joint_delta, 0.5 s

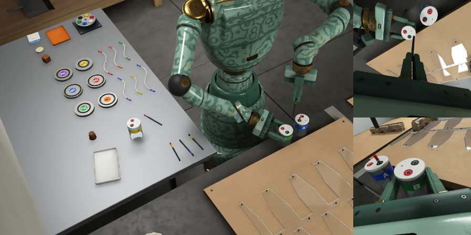R joints 74 41 -114 98 -48 -40 -38, 555 -90 -2, 74 62 -26, 64 -77 0, 55. L joints 102 5 -85 75 115 -99 58, 550 -58 188, 18 -17 -97, 69 73 0, 4. Torso joints 290. Camera 1481 -888 1468, -62 23 -75, 43 90 -8

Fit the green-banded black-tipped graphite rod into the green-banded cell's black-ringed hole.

R499501500499498501502490 L435434505401428549377496
